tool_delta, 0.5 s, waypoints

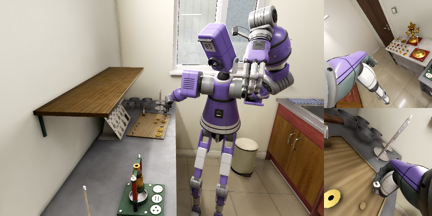R 37 761 1683, 0 100 3, -12 -3 99, 16, tips 15 31 124, 24 63 126, 6 61 125, -10 41 60. L 272 163 595, 0 100 0, 39 0 92, 96, tips 15 12 123, 21 -106 124, 4 -106 125, -13 -107 122. Base. Camera 783, 0 38 93, 100 0 0

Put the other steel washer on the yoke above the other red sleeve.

R513483480499500497485t501508498i499496498m500497499r500502496 L500500500 B500500500
